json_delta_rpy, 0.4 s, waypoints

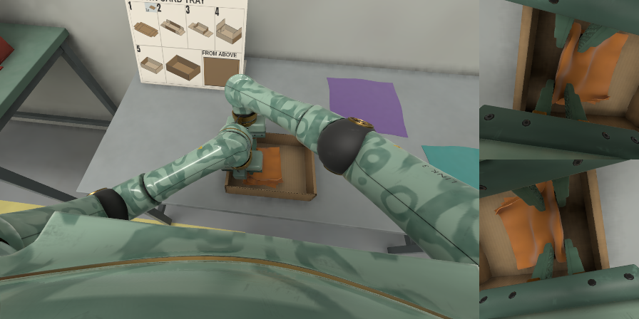R 445 16 818, -26 -15 -95, -2 99 -15, 20. L 371 18 819, 17 -15 -97, 1 -99 16, 19. Base. Head 7 63. Camera 113 8 1400, 45 5 -89, 12 -99 0

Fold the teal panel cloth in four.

{"right": {"position": {"x": -0.9, "y": 11.8, "z": 8.7}, "rotation": {"roll": 7.0, "pitch": 0.3, "yaw": 0.0}}, "left": {"position": {"x": -0.9, "y": 11.9, "z": 8.8}, "rotation": {"roll": 7.0, "pitch": -0.1, "yaw": 0.5}}}
